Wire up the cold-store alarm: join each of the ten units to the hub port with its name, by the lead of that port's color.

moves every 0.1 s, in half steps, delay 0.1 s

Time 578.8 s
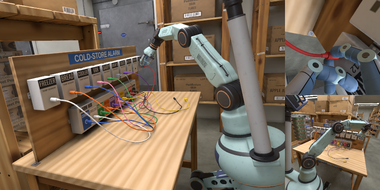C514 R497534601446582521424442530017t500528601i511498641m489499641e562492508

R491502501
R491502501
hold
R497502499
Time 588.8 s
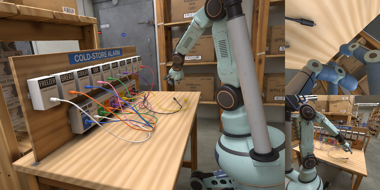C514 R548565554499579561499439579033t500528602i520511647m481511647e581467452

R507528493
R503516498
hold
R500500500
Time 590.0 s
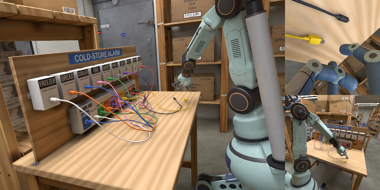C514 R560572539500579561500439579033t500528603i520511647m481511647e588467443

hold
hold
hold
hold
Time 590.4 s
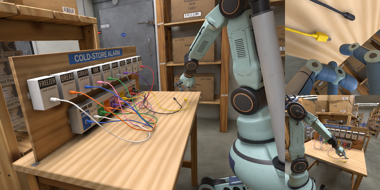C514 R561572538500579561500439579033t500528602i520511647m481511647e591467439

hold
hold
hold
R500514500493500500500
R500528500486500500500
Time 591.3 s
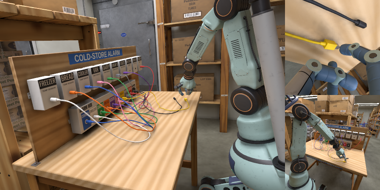C514 R562580537500586551499449586033t500528602i520511647m481511647e587468446

R502528499
R499518498
R499508498
hold
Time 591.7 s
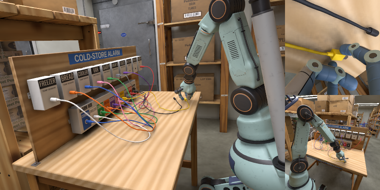C514 R562586537499587549499451587033t500528602i520511647m481511647e585469450

R500500500499500498500
hold
hold
hold
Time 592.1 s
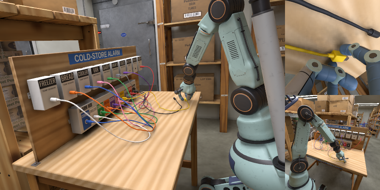C514 R561587537500587549499451587033t500528603i520511647m481511647e584469450

hold
hold
R501500502
hold
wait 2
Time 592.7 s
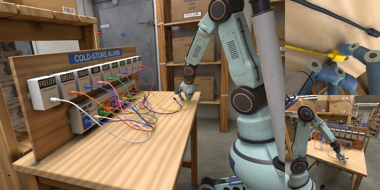C514 R562587537500587549499451587033t500528602i520511647m481511647e584469451

hold
Ri483490495m517490495
Ri478487488m522487488
Ri478488487m522487487
Ri476489483m524489483
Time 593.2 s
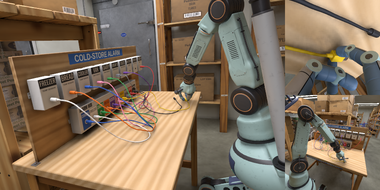C514 R562587537500587549499451587022t500528602i513505645m487505645e584469451

Ri474494483m526494483
Ri473498483m527497483
Ri473500483
Ri473499483
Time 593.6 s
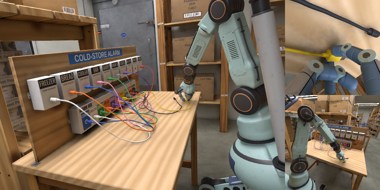C514 R562587537500587549499451587019t500528603i512500643m488500643e584469451

hold
hold
R494484502503498498500
R489466505506496494500
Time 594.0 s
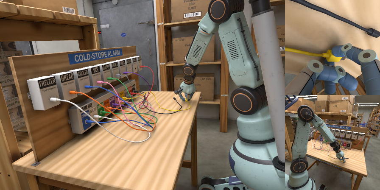C514 R562586537500587549499451587019t500528602i512500643m488500643e584469451

R486454504510492486500
R482446505513486480500
R480440506516484476500
R479438508518484477500
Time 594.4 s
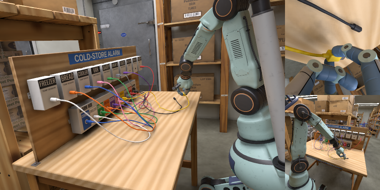C514 R558575538505583556486445582019t500528603i512500643m488500643e587468445

R478440509520484476500
R475440509519484474500
R475444509517484475500
R473444510519482474500
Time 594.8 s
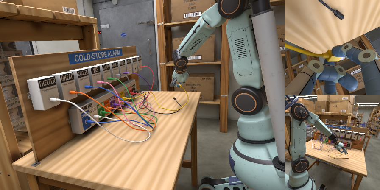C514 R553562540513572568466439571019t500528602i512500643m488500643e590467442

R473446510519482474500
R471448511520484476500
R470452512518484477500
R467452511518482477500
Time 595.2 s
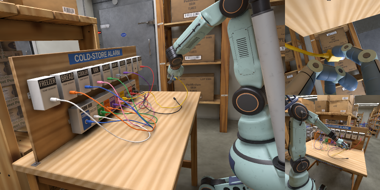C514 R547550543516559579446438557019t500528602i512500643m488500643e591467442

R465456512520484476500
R464458514519484474500
R460464516519482474500
R460466516520482476500
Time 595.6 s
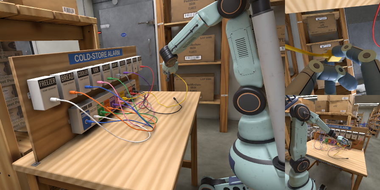C514 R540540546515545588428444541019t500528603i512500643m488500643e589467444

R457472515518484477500
R454474517517484475500
R452478518518482477500
R451482519520482476500
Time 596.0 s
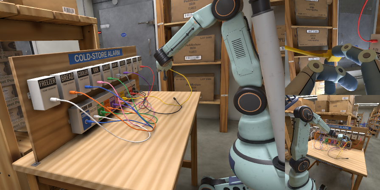C514 R530533550511530595414454524019t500528602i512500643m488500643e585469447

R446488520520484476500
R443494522519482474500
R439498524519482474500
R439502524518482477500
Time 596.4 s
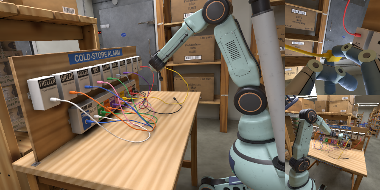C514 R518530554502515599405469507019t500528603i512500643m488500643e577472452

R432508524518482477500
R432514524518482477500
R435516524517484478500
R443518522516486480500
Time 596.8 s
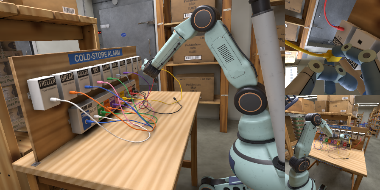C514 R503532560492502600401487492019t500528602i512500643m488500643e567477458

R456516516512490485500
R470512512508492490500
R484506505
hold
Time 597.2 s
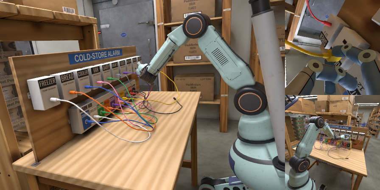C514 R494535563485495599401498485019t500528602i512500643m488500643e560483463

R500500500
hold
R499500503
R501500516499498498500
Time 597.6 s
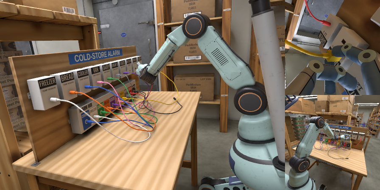C514 R494535563484495599401498484019t500528603i512500643m488500643e559483463

R500502533
R499502548501496497500
R497502552
R494502546502496499500
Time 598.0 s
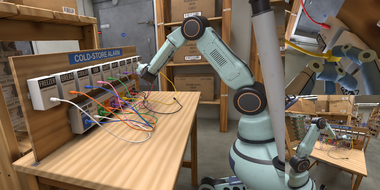C514 R494535571482495598402500482019t500528602i512500643m488500643e559484466

R490502537501494497500
R488500522
R489500509
R489500505
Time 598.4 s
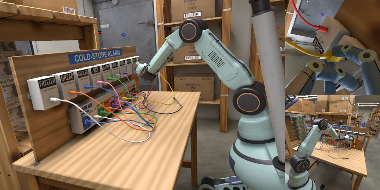C514 R491535578480495598402501480019t500528603i512500643m488500643e557487470

R489498505
R489500505
R490500504
R490500504
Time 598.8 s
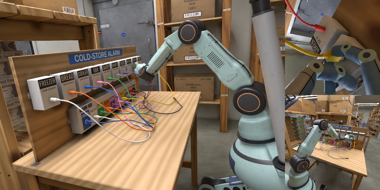C514 R489535578480495598402501480019t500528602i512499642m488499642e556488471

hold
hold
hold
R492500503
hold
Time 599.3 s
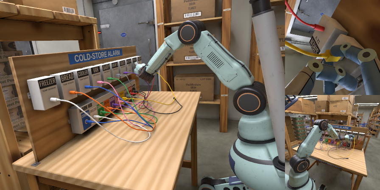C514 R489535578480495598402501480019t500528602i513498641m488499642e556488471

R490500504
R493502504
R494500506
R494498506
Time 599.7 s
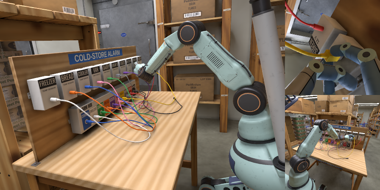C514 R488535578480495598402501480020t500528602i512497641m488498641e555489471

hold
R492496505
R489498505
R487500506
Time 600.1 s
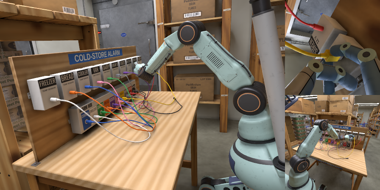C514 R488535579480496598402501480020t500528602i513497641m488498641e555489471

R488500507
hold
R498500504
R499500503
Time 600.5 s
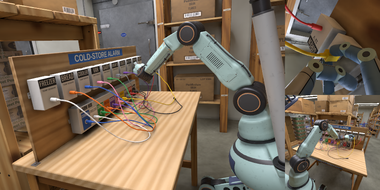C514 R487535579480496598402501480020t500528603i513496640m488497641e555489471

R499500503
hold
hold
Ri509506499m490506499
Ri511507498m489507498
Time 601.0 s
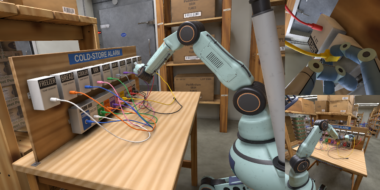C514 R488535579480495598402501480020t500528602i513497641m488497641e555489471

Ri511506498m489506498
R500500500i514508499m486508500
Ri505507505m495507505
Ri498506506m501506506
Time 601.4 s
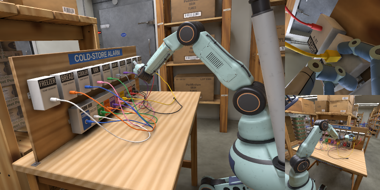C514 R487535579480495598402501480037t500528603i525505638m475505639e555489471

Ri492503505m506504505
Ri494502504m506502504
hold
Rm504502503
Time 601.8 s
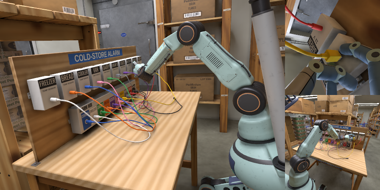C514 R488535579480495598402501480034t500528602i521510645m479510646e555489471

Ri499502502m505503502
Ri498504502m505504501
R501500502t500499499i496504500m503504499
R512500500497494499500m499505499
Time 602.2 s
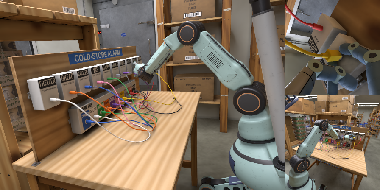C514 R488535579480495598402501480031t500528602i520510647m483510648e555489471

R526498496496488500500i499504499m498502499
R535498495493486500500t500500499i501500499m496500499
R533498496493488500500t500501500i503498500m497498500
R521500499496492500500t500501501i502497500m498498500
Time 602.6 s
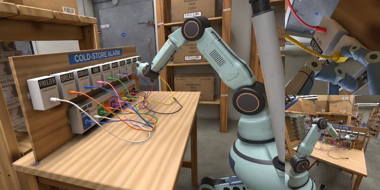C514 R493535578472499596404500472033t500528601i518514646m481513646e560485470

R509500499
hold
hold
Ri497499501m503499501
Rt500500499i494497497m506497497
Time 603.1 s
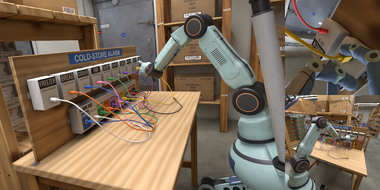C514 R495535578469500595405499469034t500528602i520511646m480511646e563483469

Ri494497498m506497498
Rt500500501i494497497m506497497
Rt500500501i495497497m505497497
Ri495497497m505497497
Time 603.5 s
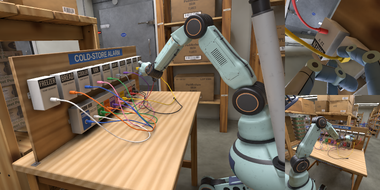C514 R495535578469500595405499469025t500528602i514508644m485509645e563483469

Ri495497497m505497497
Ri495497497m505497497
Rt500500499i495497497m505497497
Ri495497497m505497497
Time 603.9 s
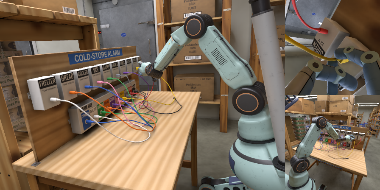C514 R495535578469500595405499469018t500528602i510506642m490506641e563483469

Rt500499500m505497497
hold
R499500498t500499499i495499497
R489500502m504498497
R479500504t500500498i495499498
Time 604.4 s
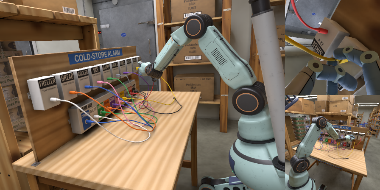C514 R494535578469500595405499469016t500527601i510504641m491504641e563483469

R471502506t500500498i496501499m504501499
R463502509i497504500m503504500
R455500512i500507502m502507502
R451500509
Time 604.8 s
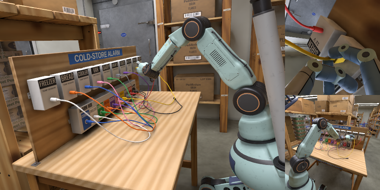C514 R490535579470500595405499470016t500527599i510495638m491496637e560485470

R463500509t500500501
R473502510t500499499
R488502507
R503502501i499512505
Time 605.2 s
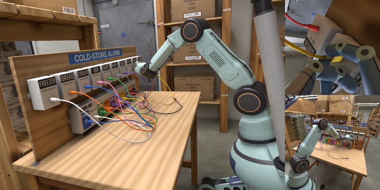C514 R488535579470500596404499470022t500527599i511489635m492489634e558487471

R512502497t500500499i499509504m500509504
R514500496m501506502
R511500498
Rt500501501i498500499m502500499
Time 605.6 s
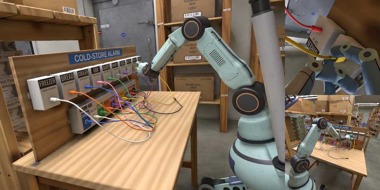C514 R491535579469500595405499469016t500527598i512498640m491498639e560485470

Ri498501500
Rt500501502i498503500m501501500
Ri498504501m501503501
Rt500499499i498505501m501505501
Rt500499499i504502499m496502499
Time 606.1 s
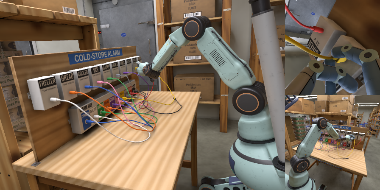C514 R491535579469500595405499469016t500528600i511501640m491500640e561484470

Ri505500499m495500499
Rt500500499i505499499m494498499
Ri505502501m494503502
Rt500501500i506508504m494507504
